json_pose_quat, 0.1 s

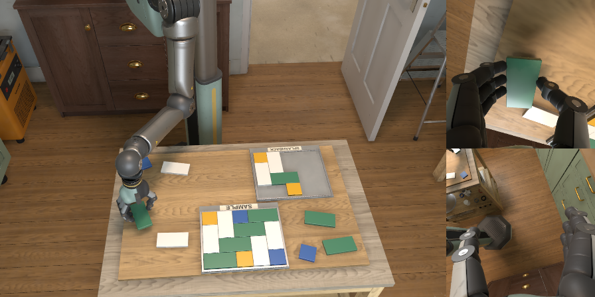R 318 -375 1332, 40 46 -80, 74 -67 -1, 126, tips 0 -75 145, 23 74 147, 0 74 147, -23 74 147. L 423 520 896, 4 2 -100, -99 14 -4, 45, tips 0 34 145, 23 -29 146, 0 -29 146, -23 -29 147. Base. Camera 596 1315 2063, -36 -56 -75, -84 54 0
{"right": {"position": [0.318, -0.375, 1.332], "rotation": [0.134, -0.866, -0.385, -0.289], "gripper": 0.126, "thumb": [0.000, -0.075, 0.145], "index": [0.023, 0.074, 0.147], "middle": [0.000, 0.074, 0.147], "ring": [-0.023, 0.074, 0.147]}, "left": {"position": [0.423, 0.520, 0.896], "rotation": [0.020, -0.656, 0.755, -0.006], "gripper": 0.045, "thumb": [0.000, 0.034, 0.145], "index": [0.023, -0.029, 0.146], "middle": [0.000, -0.029, 0.146], "ring": [-0.023, -0.029, 0.147]}, "base": [0.000, 0.000, 0.000]}

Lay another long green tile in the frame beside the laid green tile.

{"right": {"position": [0.317, -0.375, 1.332]}, "left": {"position": [0.393, 0.536, 0.915], "rotation": [0.099, -0.735, 0.670, -0.015], "gripper": 0.031, "thumb": [0.000, 0.022, 0.143], "index": [0.023, -0.022, 0.145], "middle": [0.000, -0.023, 0.145], "ring": [-0.023, -0.023, 0.145]}}
